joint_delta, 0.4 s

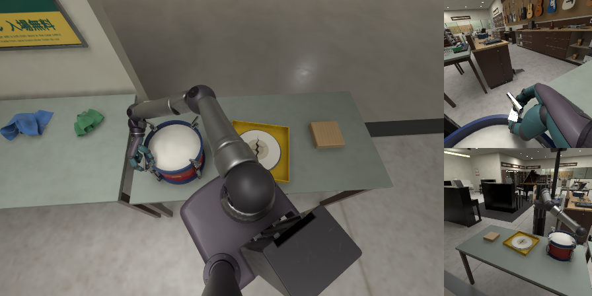R joints 10 101 62 53 -29 84 -65, 446 227 198, -66 -16 -73, -26 97 2, 30, tips 14 23 124, 23 69 125, 7 69 125, -10 43 56, -22 42 51. Torso joints 878. Base. Head -33 64. Camera -3 121 1023, 37 -24 -90, -54 -84 0

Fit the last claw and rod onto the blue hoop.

R495503497493499501501485t502509498i500496499m500496498r500499500l500500500 B500500500
